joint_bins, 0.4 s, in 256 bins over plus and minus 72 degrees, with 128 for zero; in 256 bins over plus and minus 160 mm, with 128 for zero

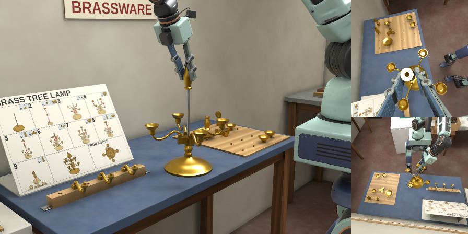R joints -43 30 -40 93 -9 66 100, 528 -6 315, 1 -46 -89, -100 -1 -1, 29. Torso joints 401. Base. Camera -206 958 460, 61 -76 -23, -78 -63 -1

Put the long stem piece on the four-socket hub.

130 138 131 136 132 111 132 29 128 128 128 128
